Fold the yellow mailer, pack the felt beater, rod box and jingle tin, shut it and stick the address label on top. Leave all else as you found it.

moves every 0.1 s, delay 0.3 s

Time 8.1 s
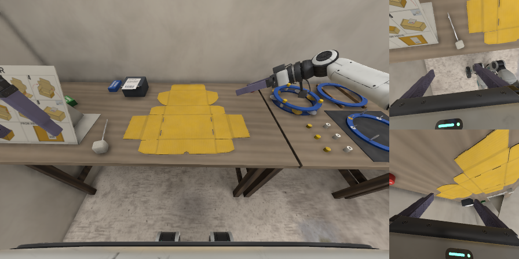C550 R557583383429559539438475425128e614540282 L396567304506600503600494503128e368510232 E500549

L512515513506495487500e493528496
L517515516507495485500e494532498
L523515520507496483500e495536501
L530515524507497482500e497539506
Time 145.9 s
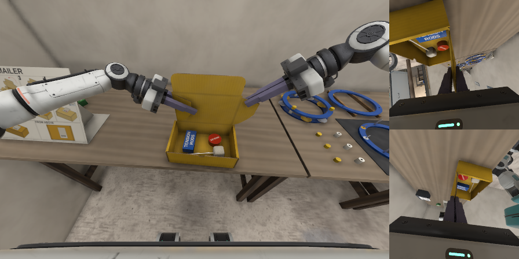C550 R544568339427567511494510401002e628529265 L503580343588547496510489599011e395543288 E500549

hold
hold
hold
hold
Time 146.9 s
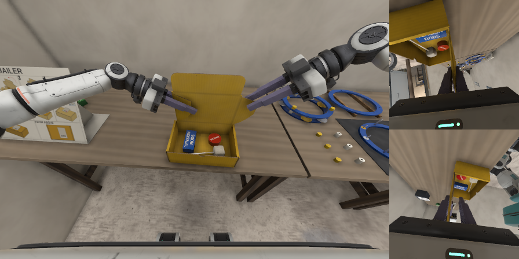C550 R548566337426566512492510401030e630529261 L502580343588547497509489599011e395543288 E500549

R518484501 L491500501501497500500
R508490512500498500500 L489500500500496499500
R497495524500496500500e486492525 L489500500500497499500
R492498531500495499500 L489500500500497499500
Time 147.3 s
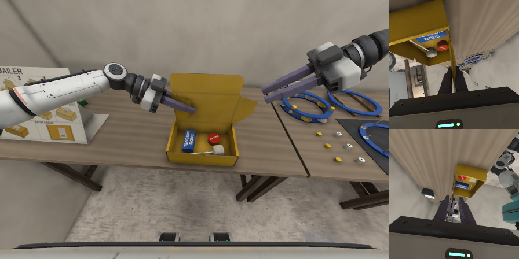C550 R557558337426565515490512401030e632528257 L501580344588547500506488599011e393543286 E500549

R492499531500496499470 L490500500500497500500
R491507525500497500500 L493500499
R490516519501498499500 L498500499500500499500
R491522511
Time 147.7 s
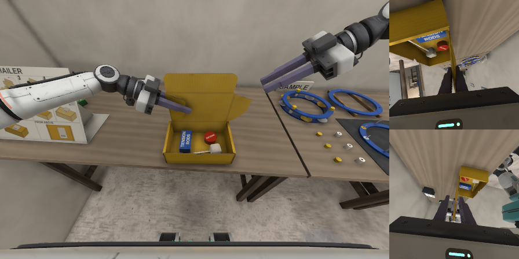C550 R556556349425565510497511401030e624525270 L496580344588547505501488599011e389542283 E500549

R492522504500500499500 L500500500
R495514501
R498505500
hold
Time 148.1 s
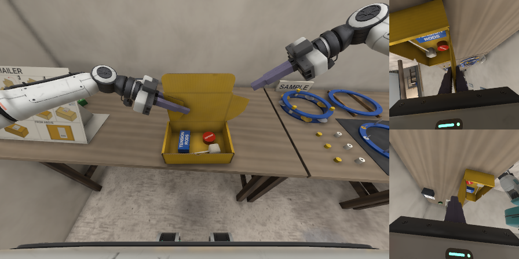C550 R552565354425566508499512401000e619528276 L496580344588547505500488599011e388542283 E500549

hold
R500500500
R498502500
R491509498
R484517494
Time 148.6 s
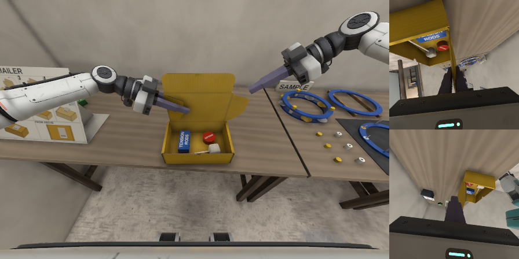C550 R551566354426566508499512401000e620529276 L496580344588547505500488599011e388542283 E500549

R486519485
R492515477e513501484
R496509471 Le499497499
R495505468500499500500
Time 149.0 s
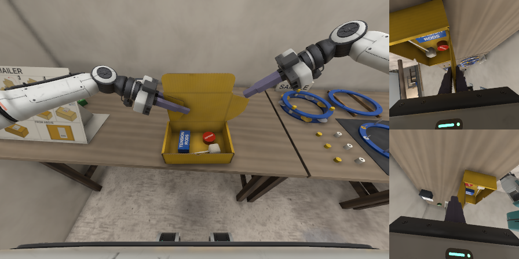C550 R546572351426566508499512401000e621531274 L496580344588546505500488599011e388542282 E500549

R487505469
R479505473
R475504480
R476502487
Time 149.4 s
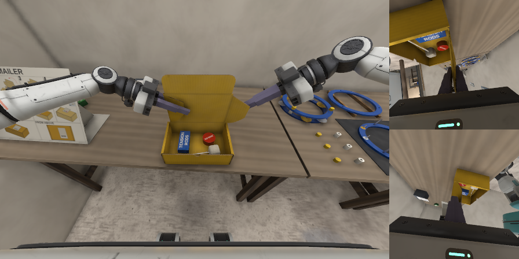C550 R544575340426566509499513401000e626531267 L496580343589546504502488599011e388542283 E500549

R484501493
hold
R499499501500500500500
hold
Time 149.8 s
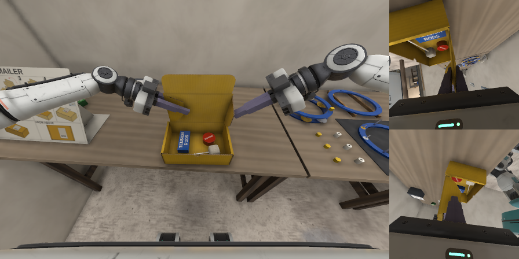C550 R534576332426567508500512401000e627531265 L496580344588546504501488599011e388542283 E500549

hold
hold
R499503494502500500500 L501502495507500500500
R499507489505501500500 L501503490515500500500
R500508487506501500500 L501505488518500500500
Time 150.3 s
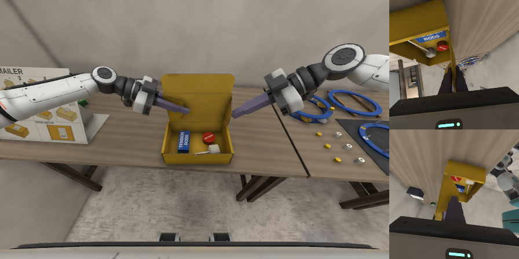C550 R534576332426567508500512401000e627531266 L495580344588546505501488599011e388542283 E500549

R500509489506500500500 L501505489517500500500
R500510490505500500500 L501506490517500500500
R500510490505500500500 L501507490517500500500
R500511490506500500500 L501508490517500500500
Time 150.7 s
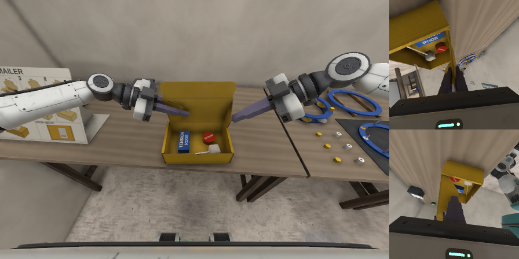C550 R534579328426566514499519402000e631532260 L495581340588544515500468595011e382544276 E500549

R500511491506499500500 L501509490517501500500
R500512492505499500500 L501510491517501500500
R500512493505500500500 L501510491517501500500
R500513493505500501500 L500510492516500500500
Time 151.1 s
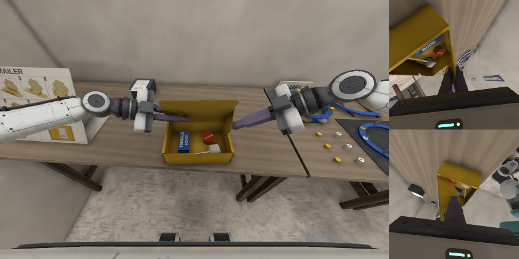C550 R534583324426565519499527404000e633534255 L496583336588540525500447585011e379546272 E500549

R501510493506499500500 L500510493515500500500
R509498491506495497500 L501507496509500500500
R515482490507492494500 L501504498503500500500
R510469490506492494500 L501503499501500500500
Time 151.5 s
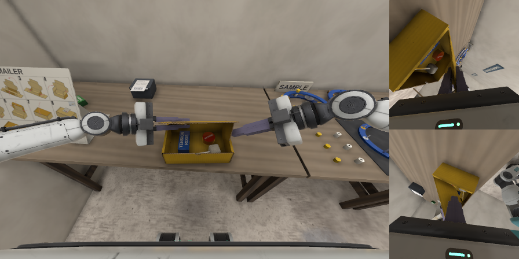C550 R534589320426563524499535406000e635536249 L495587332588531536500425566011e376553265 E500549

R500461490504494496500
R488456492501496498500 L500502500501500500500
R478457494 L500502500
R464471493e491485525 L500502500
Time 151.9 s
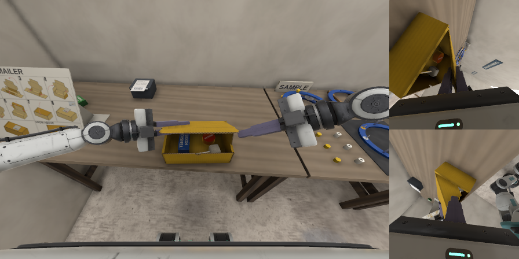C550 R538582316428565524510543410000e636535244 L496588331588529538500421561011e376554264 E500549

R455488493e487483531
R455500494 L500502500501501500500
R461507493 L500503500
R475514489 L500503500501500500500
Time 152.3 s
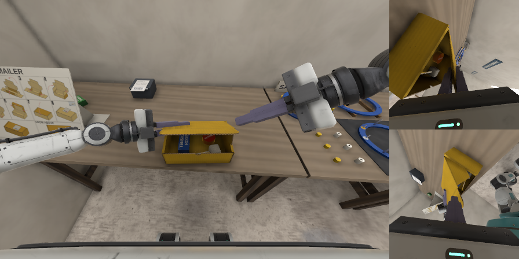C550 R528565313429567522514544411000e634529251 L496588331588528538500420560011e375554264 E500549

R489520485 L500503500501500500500
R497526486 L500503500501500500500
R499530489500500500500 L500502500500500500500
R500531495499500499500
